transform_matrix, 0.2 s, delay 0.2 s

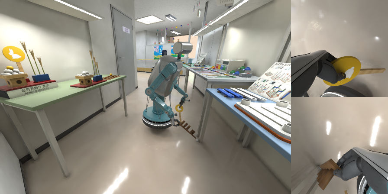R 326 -235 318, 70 58 -41, -26 -33 -91, 8, tips 15 37 124, 20 61 125, 3 60 125. L 250 314 241, -23 -72 -65, 35 -69 64, 3, tips 15 -36 124, 23 -53 125, 4 -54 126. Base. Camera 422 -1295 1036, -41 84 -37, 90 43 -1
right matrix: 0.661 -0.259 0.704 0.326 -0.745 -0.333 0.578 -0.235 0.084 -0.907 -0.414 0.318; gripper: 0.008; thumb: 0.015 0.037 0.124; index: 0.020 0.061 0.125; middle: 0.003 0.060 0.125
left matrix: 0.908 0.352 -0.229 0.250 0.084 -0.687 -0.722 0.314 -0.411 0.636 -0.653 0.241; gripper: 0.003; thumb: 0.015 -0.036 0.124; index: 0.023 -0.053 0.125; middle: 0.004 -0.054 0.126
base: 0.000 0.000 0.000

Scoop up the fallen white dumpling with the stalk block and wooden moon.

right matrix: 0.661 -0.251 0.707 0.326 -0.745 -0.327 0.581 -0.235 0.086 -0.911 -0.403 0.319; gripper: 0.000; thumb: 0.017 0.067 0.110; index: 0.020 0.045 0.119; middle: 0.004 0.047 0.119
left matrix: 0.908 0.351 -0.231 0.250 0.083 -0.688 -0.721 0.314 -0.411 0.635 -0.653 0.241; gripper: 0.000; thumb: 0.018 -0.059 0.115; index: 0.020 -0.038 0.118; middle: 0.004 -0.046 0.122
base: 0.000 -0.009 -0.002
